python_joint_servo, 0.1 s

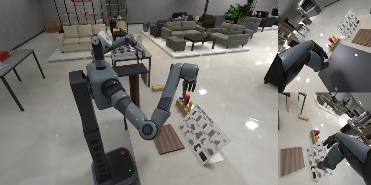R joints 19 70 18 120 91 -94 1, 495 -339 1298, 1 1 -100, 81 58 1, 64, tips 17 7 123, 27 87 124, 6 87 124, -16 87 121. L joints 4 89 23 120 105 -76 -1, 489 341 1291, -1 0 -100, -82 57 1, 10, tips 17 -34 123, 25 -60 125, 6 -60 125, -14 -61 121. Torso joints 793. Base. Camera -75 -901 1799, 33 76 -56, 91 -41 -1
right.servo_j([0.338, 1.219, 0.321, 2.093, 1.589, -1.639, 0.013])
right.gripper.move(0.064)
right.move_thumb(0.017, 0.007, 0.123)
right.move_index(0.027, 0.087, 0.124)
right.move_middle(0.006, 0.087, 0.124)
right.move_ring(-0.016, 0.087, 0.121)
left.servo_j([0.072, 1.561, 0.393, 2.087, 1.826, -1.334, -0.017])
left.gripper.move(0.010)
left.move_thumb(0.017, -0.034, 0.123)
left.move_index(0.025, -0.060, 0.125)
left.move_middle(0.006, -0.060, 0.125)
left.move_ring(-0.014, -0.061, 0.121)
torso.move(0.793)
base.move(0.000, 0.000, 0.000)

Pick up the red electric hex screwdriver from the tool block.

right.servo_j([0.335, 1.219, 0.324, 2.096, 1.589, -1.639, 0.013])
right.move_index(0.027, 0.088, 0.124)
left.servo_j([0.069, 1.560, 0.397, 2.089, 1.824, -1.335, -0.016])
left.move_thumb(0.017, -0.033, 0.123)
left.move_index(0.024, -0.060, 0.125)
base.move(0.003, 0.000, 0.124)
